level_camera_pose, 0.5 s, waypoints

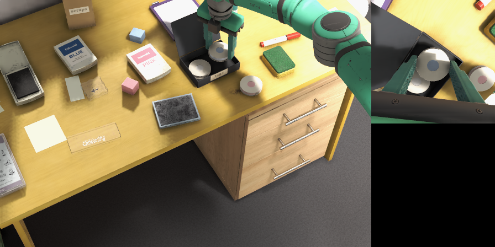R 96 1403 1264, 3 100 6, 84 0 -54, 66. Camera 1462, 0 82 58, 100 1 0
R524851566503600506584500446066

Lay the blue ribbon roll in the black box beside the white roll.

R524854566504600506584500446063
